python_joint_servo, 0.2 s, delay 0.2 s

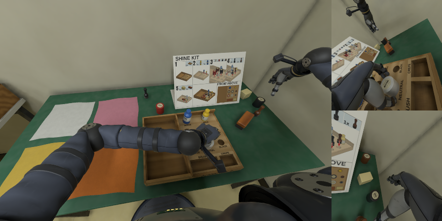R joints 35 84 -25 80 -116 68 -146, 500 -669 162, 0 1 -100, 77 -64 0, 96, tips 15 -12 123, 21 106 124, 4 106 125, -13 107 122, -28 104 102. L joints 64 -4 -93 108 25 -65 57, 324 -252 57, 10 -21 -97, -46 86 -23, 58, tips 15 -10 124, 24 -83 125, 7 -83 125, -10 -41 63, -21 -39 56. Torso joints 635. Base. Head -12 49. Camera 127 -17 544, 65 -14 -75, -21 -98 0
right.servo_j([0.618, 1.469, -0.445, 1.388, -2.032, 1.182, -2.543])
right.gripper.move(0.096)
right.move_thumb(0.015, -0.012, 0.123)
right.move_index(0.021, 0.106, 0.124)
right.move_middle(0.004, 0.106, 0.125)
right.move_ring(-0.013, 0.107, 0.122)
right.move_little(-0.028, 0.104, 0.102)
left.servo_j([1.123, -0.077, -1.622, 1.881, 0.437, -1.132, 0.990])
left.gripper.move(0.058)
left.move_thumb(0.015, -0.010, 0.124)
left.move_index(0.024, -0.083, 0.125)
left.move_middle(0.007, -0.083, 0.125)
left.move_ring(-0.010, -0.041, 0.063)
left.move_little(-0.021, -0.039, 0.056)
torso.move(0.635)
base.move(0.000, 0.000, 0.000)
head.move(-0.210, 0.847)

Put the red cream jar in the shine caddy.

left.servo_j([1.128, -0.076, -1.617, 1.886, 0.443, -1.136, 0.988])
left.move_index(0.023, -0.083, 0.125)
left.move_middle(0.007, -0.083, 0.126)
left.move_ring(-0.010, -0.040, 0.065)
left.move_little(-0.021, -0.039, 0.059)
